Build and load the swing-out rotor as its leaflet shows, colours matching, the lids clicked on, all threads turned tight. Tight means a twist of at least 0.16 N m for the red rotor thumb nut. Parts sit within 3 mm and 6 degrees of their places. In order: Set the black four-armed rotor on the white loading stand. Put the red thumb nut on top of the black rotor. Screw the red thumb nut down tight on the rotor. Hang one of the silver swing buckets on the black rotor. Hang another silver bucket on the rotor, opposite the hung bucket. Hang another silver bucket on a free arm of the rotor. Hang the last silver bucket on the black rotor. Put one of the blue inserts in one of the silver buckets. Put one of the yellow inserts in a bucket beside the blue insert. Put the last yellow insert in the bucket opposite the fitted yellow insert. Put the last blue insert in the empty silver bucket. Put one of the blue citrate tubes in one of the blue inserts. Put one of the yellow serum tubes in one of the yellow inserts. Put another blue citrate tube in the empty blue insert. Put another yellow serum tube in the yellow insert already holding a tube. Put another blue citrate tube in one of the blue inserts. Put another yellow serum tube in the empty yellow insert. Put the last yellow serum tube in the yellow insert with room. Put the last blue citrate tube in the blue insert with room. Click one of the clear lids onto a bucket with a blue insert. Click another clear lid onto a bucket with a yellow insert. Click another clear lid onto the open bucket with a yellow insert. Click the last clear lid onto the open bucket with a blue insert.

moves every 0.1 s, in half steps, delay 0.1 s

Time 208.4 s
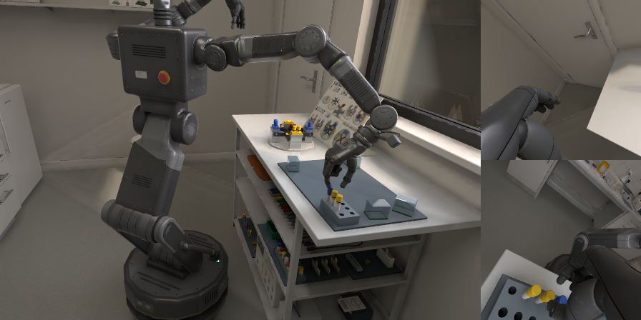C524 R575608450500600501400500492014t515527624i516568625m506544574r490540566l479539560e555516499 L497508664500600500460500408096t515512623i521394624m504394625r487393622l472396602e421504650

hold
hold
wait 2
R497496504
R498496505
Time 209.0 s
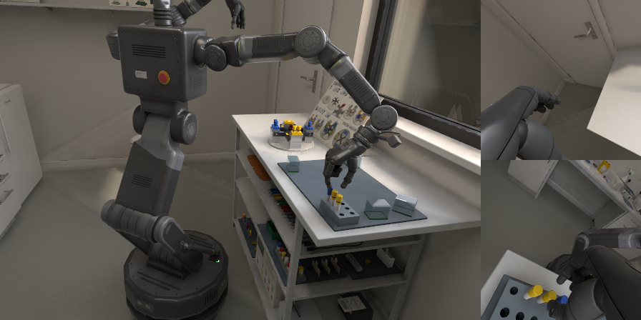C524 R575608450500600500400500492014t515527624i516568625m506544574r490540566l479539560e555516500 L497508664500600500460500408096t515512623i521394624m504394625r487393622l472396602e421504649

hold
R497496504
hold
hold
hold
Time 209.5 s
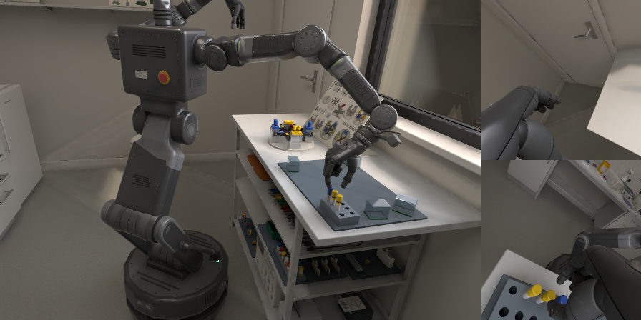C524 R575608450500600500400500492014t515527624i515568625m506544574r490540566l479539560e555516500 L497508664500600500460500408096t515512623i521394624m504394625r487393622l472396602e421504649

R497500504
R497504504
R497512504500498500500
R499518503t500502500i500497500
R499520503t500504500i500495500
